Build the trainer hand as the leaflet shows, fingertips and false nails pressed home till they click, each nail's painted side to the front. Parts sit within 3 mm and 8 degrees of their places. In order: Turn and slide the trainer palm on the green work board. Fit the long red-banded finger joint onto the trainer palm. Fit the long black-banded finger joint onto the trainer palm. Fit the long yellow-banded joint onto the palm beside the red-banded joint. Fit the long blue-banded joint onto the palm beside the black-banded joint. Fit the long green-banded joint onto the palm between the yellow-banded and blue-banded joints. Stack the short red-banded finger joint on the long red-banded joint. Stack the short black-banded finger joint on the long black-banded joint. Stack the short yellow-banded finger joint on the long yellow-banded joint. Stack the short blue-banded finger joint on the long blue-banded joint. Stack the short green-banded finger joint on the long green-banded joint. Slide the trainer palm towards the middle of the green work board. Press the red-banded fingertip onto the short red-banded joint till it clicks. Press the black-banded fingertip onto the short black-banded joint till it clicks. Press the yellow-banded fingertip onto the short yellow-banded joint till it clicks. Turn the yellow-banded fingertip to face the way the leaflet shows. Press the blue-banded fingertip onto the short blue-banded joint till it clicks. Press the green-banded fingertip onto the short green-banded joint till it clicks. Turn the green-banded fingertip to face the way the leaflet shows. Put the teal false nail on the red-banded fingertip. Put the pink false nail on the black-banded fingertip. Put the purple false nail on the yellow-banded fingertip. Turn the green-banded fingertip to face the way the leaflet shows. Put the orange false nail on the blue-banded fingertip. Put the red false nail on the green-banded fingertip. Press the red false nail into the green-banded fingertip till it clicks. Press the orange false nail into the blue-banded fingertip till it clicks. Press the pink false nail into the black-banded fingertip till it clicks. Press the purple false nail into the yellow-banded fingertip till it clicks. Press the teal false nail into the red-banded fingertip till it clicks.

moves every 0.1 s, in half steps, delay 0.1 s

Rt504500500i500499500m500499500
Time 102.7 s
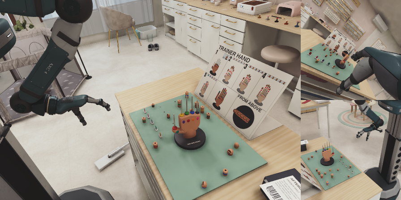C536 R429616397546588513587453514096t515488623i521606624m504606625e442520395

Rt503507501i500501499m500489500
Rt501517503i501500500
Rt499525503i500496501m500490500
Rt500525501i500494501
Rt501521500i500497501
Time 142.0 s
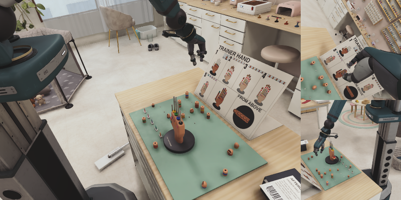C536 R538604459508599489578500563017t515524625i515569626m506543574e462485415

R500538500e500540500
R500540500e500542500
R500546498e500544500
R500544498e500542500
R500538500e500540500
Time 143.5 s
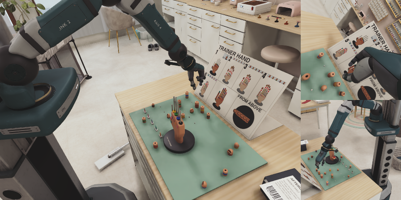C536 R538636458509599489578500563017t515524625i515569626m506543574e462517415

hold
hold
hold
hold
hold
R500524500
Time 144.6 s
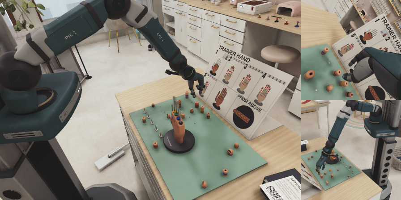C536 R538649459508599489578501563017t515524625i515569626m506543574e465528417

hold
hold
R498520498
R498542498
R498552498
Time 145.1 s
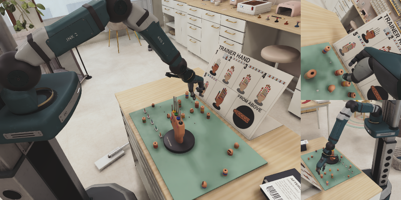C536 R537652458508599489578500563017t515524625i515569626m506543574e466531417

R500544500
R498528500
hold
R500500500
hold
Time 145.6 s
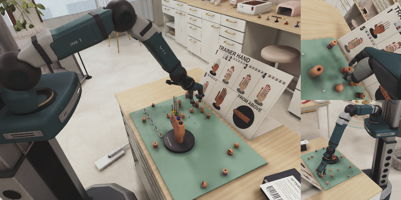C536 R537660458508599489578500563017t515524625i515569626m506543574e467536418

hold
Rt500506500i500494500
hold
Rt500506500i500494500
Rt500505500i500493500
Rt500505500i500494500
Rt500501499i500497499
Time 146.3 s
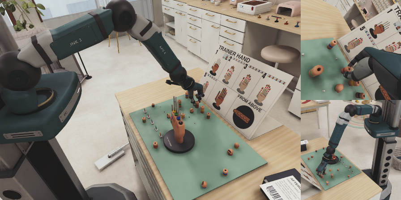C536 R537660458508599489578500563007t515530625i515562626m506543574e467536418

Rt500505498i501495498m500500499
Rt501509497i502491497m500500497
Rt501512497i502490497
Rm500500497
R500488498i501490497m500500497
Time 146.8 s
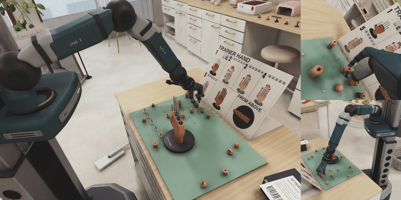C536 R537660458508599489578500563006t515531624i516561626m506544572e467536418

R500470498m500500497
R493452491m500500497
R480446476500502500500
R464442457500504500500m500500497
R451440442500506500500
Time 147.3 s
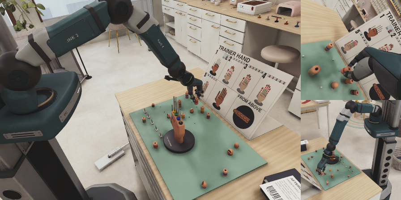C536 R535650455509599489578500562006t515531624i516561626m506544568e464523415

R446438435500506500500
R444438431500508500500m500500497
R443438429500508502500
R443438429498508502500
R443438429498508502500m500501498
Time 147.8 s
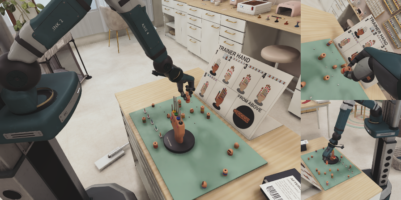C536 R520634438509599489582499557006t515531624i516561626m506544564e455502406

R443438429498508502500
R446442431500510502500
R452448438500510500500
R464462451
R475480466498504502500
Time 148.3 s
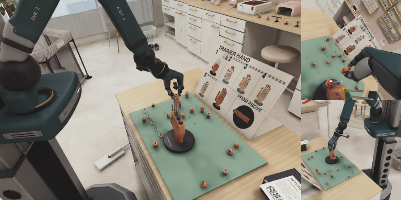C536 R506619422508599489586499550006t515531624i515561626m506545563e442487396

R486494479
hold
hold
hold
R498508498
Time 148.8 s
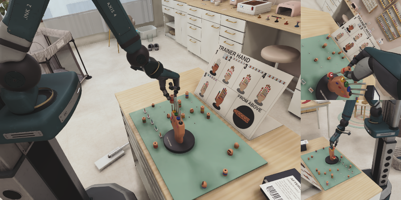C536 R504617418507599488587500549006t515531624i515561626m506545563e440486395

R496516498
R496520500
R498518500
R500512500
R500504500
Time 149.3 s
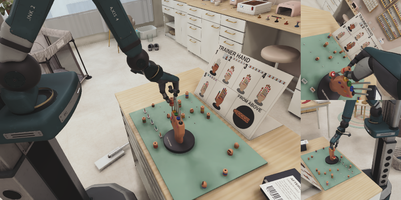C536 R503622418507599488587500549006t515531624i515561626m506545563e443488396

hold
hold
R500522500
R500546498
R502562498
R502562500
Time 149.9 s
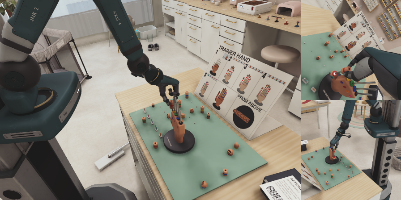C536 R503628418507599488587500549006t515532624i515561626m506545563e449493398

R500552500
R500536500
R500518500
R498508498
R498508498500500500500
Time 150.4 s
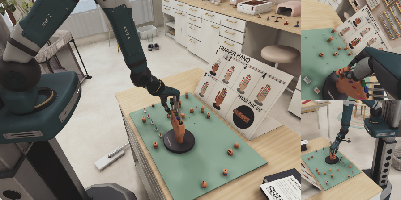C536 R503637418507599488587500549007t516531624i516560625m506546561e455499399

hold
R500500500
hold
hold
hold
R500500500
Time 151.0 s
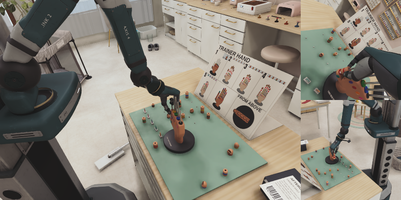C536 R503636418507599488587500549007t515531625i516560625m506545562e454499399

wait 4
Rt500505499i501496499
Rt500499500i500501500
Rt500498500i500502500
Rt500496500i499504500
Rt500494500i499507500m500499503
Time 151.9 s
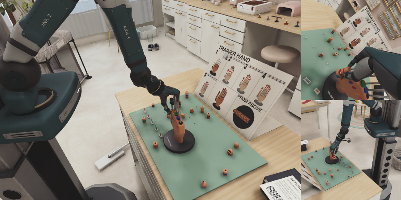C536 R503636418507599488587500549011t515528625i516562626m506545562e454499399

Rm500499505
Rt500498500i500504500m500499511
Rt500501500m500499509
Rm500498511
Rm500501513
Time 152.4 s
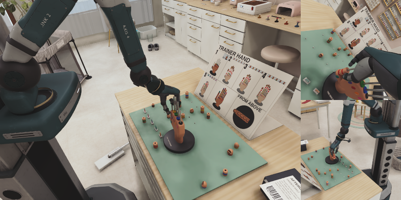C536 R503635418507599488587499549016t515525625i515569626m506542568e454498399

R500496500m499502513
R498480498m499504513
R500454498m499503509
R504422498502502500500m500501499
R508420501504506502500m501499494
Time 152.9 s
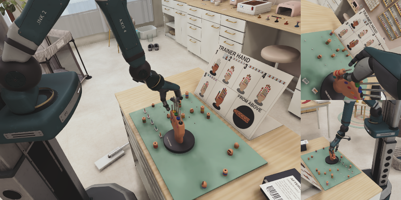C536 R504626418507599488587499549017t515525625i515569626m506545581e447491397

R514438505504508504500m501499493
R525470510504508504500
R533498511506508503500
R548526516506508503500
R564544522506508501500
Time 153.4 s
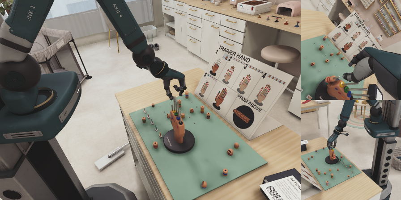C536 R510620421503600493591500542016t515525625i515569626m507544575e445490396

R575558527506508501500
R579564529506508501500
R581566529506508501500
R581566531504506500500
R579566529504506500500
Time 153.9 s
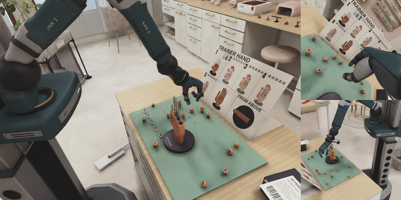C536 R531636429501600497593500536016t515525625i515569626m507544575e461508401

R579566529504506500500
R571560526504504500500
R556548521504504500500
R535530513
R514512505
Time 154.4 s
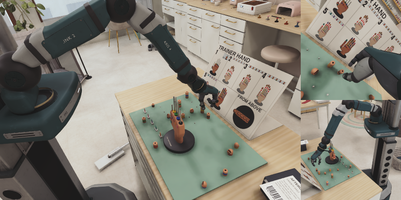C536 R547650435499600500595501532016t515525625i515569626m507544575e470527405

hold
hold
hold
R500504500t500502500i500498500
R500522500
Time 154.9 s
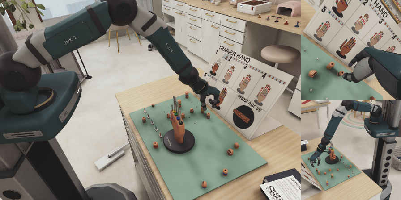C536 R547650435500600500595500532016t515525625i515568626m507544575e470528405

R498542500
R498552500
R500546500
R500528498
hold
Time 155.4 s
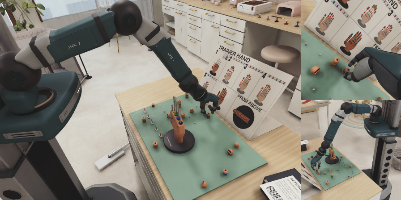C536 R547661435500600500595500532013t515527625i515567626m507544575e473536405

hold
hold
Rt500506500i500494500
hold
Rt500506500i500494500
Rt500506500i501494500
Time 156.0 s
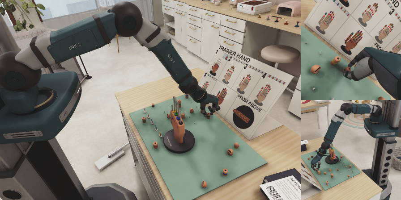C536 R547661435500600500595500532006t515532625i515562626m507544575e473536405

Rt500502499i500497499
Rt500506498i501494498m500500499
Rt501509496i502491496m500500497
Rt501512496i502489496
R498488498i501490497m500500497
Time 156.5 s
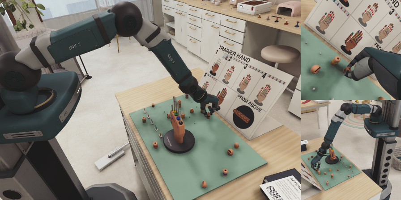C536 R547661435500600500595500532003t515534624i516559625m507544572e473536405

R495468494m500500497
R484446483500502500500m500500497
R469428467500504500500t502510497m500500497
R458416454500506500500
R453410448500506500500m500500497
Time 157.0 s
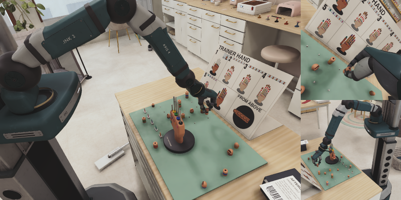C536 R541646429501600500595499530003t515534624i516559625m507544568e468520402

R453408448500506502500
R453410448498508502500
R453410446498508502500t503510497m500500497
R451410444500508502500
R449412444500508502500
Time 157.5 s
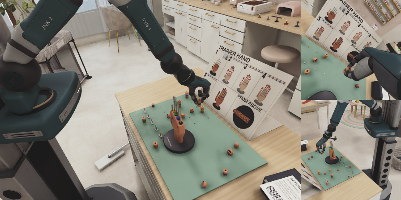C536 R529623415501600500597499523003t515534624i516559625m507544564e454497393

R449414442498510502500m500501498
R446420439498510502500
R444430437498512502500
R446452439500512502500
R451480442500512502500
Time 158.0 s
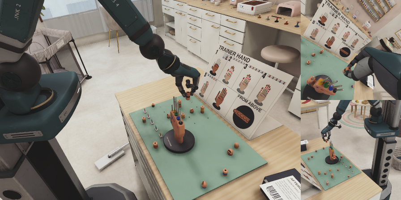C536 R515604401501600501599499514003t516534624i516559625m507545563e435481385

R462508455498508502500
R479530472498504502500
R493532487
hold
hold
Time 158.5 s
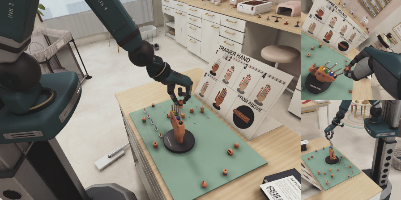C536 R510609394500600500599500510004t516534624i516559625m507545563e435481383

R498500498
hold
hold
hold
R500506500
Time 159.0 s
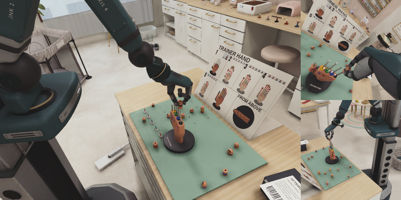C536 R509609394500600500599500510004t516534624i516559625m507545563e435481383

R500514500
R500520500
R500518500
R498512500
hold
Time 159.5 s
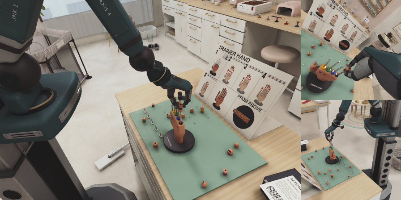C536 R509612394500600500599500510004t516534624i516559625m507545563e439483383

hold
hold
R500518500
R498538498
R498552498
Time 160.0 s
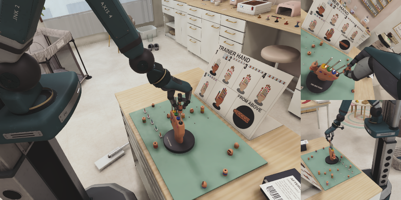C536 R509616394500600500599500510004t516534624i516559625m507545563e442485383

R500554498
R500544500
R500530500
R500514500
hold
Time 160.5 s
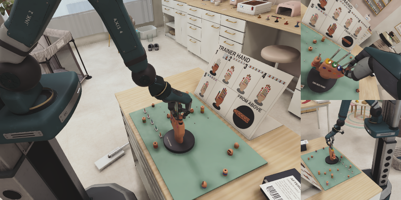C536 R509626394500600500599500510004t516534624i516559625m507545563e450491384

hold
R500500500t500508498i501492498
Rt500503499i500497499
Rt500499500i500501500
Rt501497500i500503500
Rt501495500i500505500
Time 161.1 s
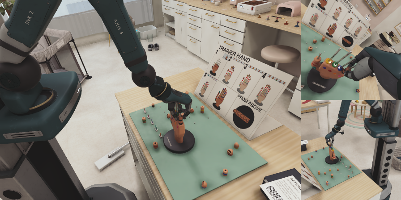C536 R509626394500600500599500510006t516532624i516561626m507545563e450491384

Rt500493500i499508500m500499505
Rt499495500i499506500m500499504
Rm499500506
Rm499500503
Rm500498505
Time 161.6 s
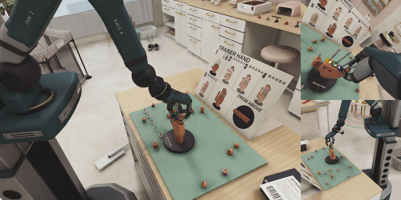C536 R509626394500600500599500510016t515526624i515569626m506545568e450491384

R500496500m500499505
R500478500m500500505
R500452500m500500502
R500424500m500500502
R502406504m500500501
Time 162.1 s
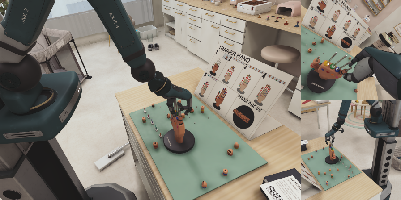C536 R509617394500600500599500510015t515525624i515569626m506543573e442485384

R507400511500496500500
R512404519498494500500
R516430527498490500500
R521458532498490500500
R523486534498490500500
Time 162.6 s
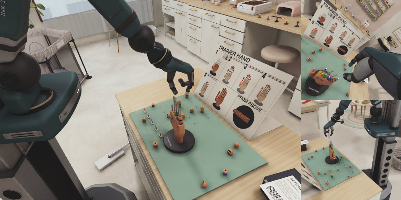C536 R512597399500600498599500516015t515525624i515569626m506543574e428477383

R523504536498490498500
R528528548498486498500
R536546561496482498500
R542562569496480498500
R542570571496480498500
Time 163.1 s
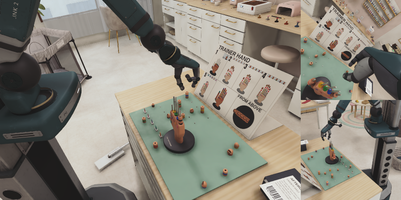C536 R521605412502600495596500530015t515525624i515569626m506543574e439484389

R540574569496482498500
R540576567496482496500
R540580567498484496500
R538582565498484496500
R538582565498484496500
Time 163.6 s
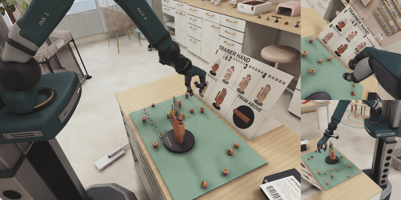C536 R531625429504600492590500544015t515525624i515569626m506543574e456501400

R538580565496484496500
R538580563498486496500
R536578561498486496500
R531566551498488496500
R524550540498492496500
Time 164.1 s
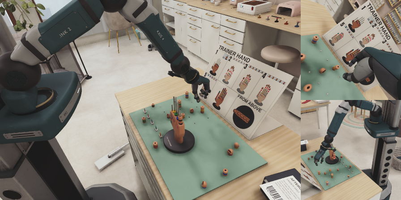C536 R541645444507599488583501555015t515525624i515569626m506543574e466522410

R512526523500496498500
R503510508
hold
R500500500
hold
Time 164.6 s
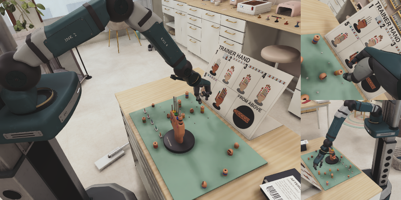C536 R543648447508599489582500557015t515525624i515569626m506543574e467526411

hold
R496522498
R494544499
R496554498
R500544500
R498528498
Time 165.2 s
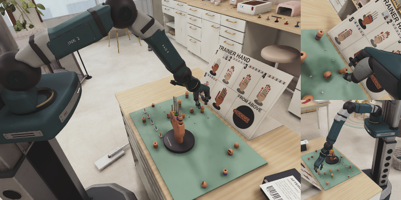C536 R542658447508599488582500557015t515525624i515569626m506543574e469533412

R500510500
hold
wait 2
Rt500505500i501494500
hold
Ri501494500
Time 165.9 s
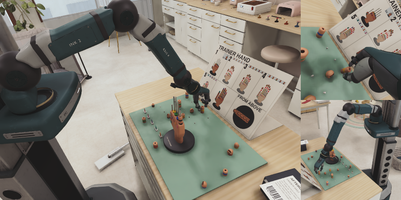C536 R542659447508599489582500557012t515527624i515566626m506543574e470534412

Rt500504500i500494500
Rt500504500i500494500
Ri500494500
Rt500502499i501496498
Rt500506498i501493497m500500498
